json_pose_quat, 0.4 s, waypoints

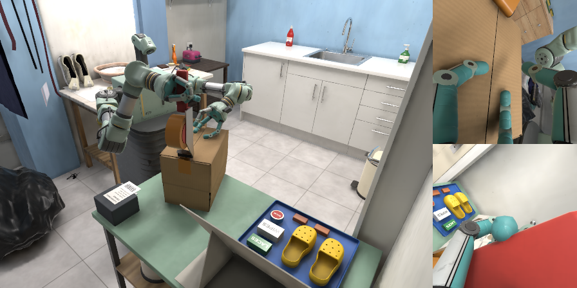R 696 -194 1241, 94 31 -15, 34 -81 48, 25, tips 0 1 137, -17 -12 96, 34 -20 84. L 536 -60 1029, -1 -90 -44, -2 -44 90, 53, tips 0 36 147, 31 -17 146, -29 -16 146. Base. Camera 1308 -697 1544, -63 60 -50, 68 73 1
{"right": {"position": [0.696, -0.194, 1.241], "rotation": [0.063, 0.695, 0.306, 0.647], "gripper": 0.025, "thumb": [0.000, 0.001, 0.137], "index": [-0.017, -0.012, 0.096], "middle": [0.034, -0.020, 0.084]}, "left": {"position": [0.536, -0.060, 1.029], "rotation": [0.527, 0.850, -0.008, 0.001], "gripper": 0.053, "thumb": [0.000, 0.036, 0.147], "index": [0.031, -0.017, 0.146], "middle": [-0.029, -0.016, 0.146]}, "base": [0.000, 0.000, 0.000]}

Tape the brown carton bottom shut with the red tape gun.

{"right": {"position": [0.679, -0.162, 1.234], "rotation": [0.039, 0.709, 0.287, 0.643], "gripper": 0.010, "thumb": [0.000, 0.006, 0.135], "index": [0.010, 0.018, 0.022], "middle": [-0.018, 0.004, 0.019]}, "left": {"position": [0.554, -0.053, 1.046], "rotation": [0.523, 0.852, -0.006, -0.004], "gripper": 0.044, "thumb": [0.000, 0.029, 0.147], "index": [0.027, -0.017, 0.147], "middle": [-0.025, -0.015, 0.147]}}
